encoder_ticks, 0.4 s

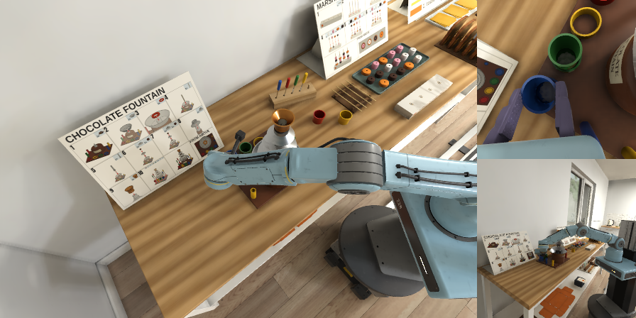R joints 2 68 -17 55 -51 80 -92, 697 -230 841, -21 -64 -74, -95 30 1, 43. Torso joints 490. Camera 659 190 1555, 4 -50 -87, -100 4 -7
2071,2825,1852,2669,1472,2956,1000,43,490

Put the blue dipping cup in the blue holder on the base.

2073,2842,1854,2661,1474,2947,1012,33,490
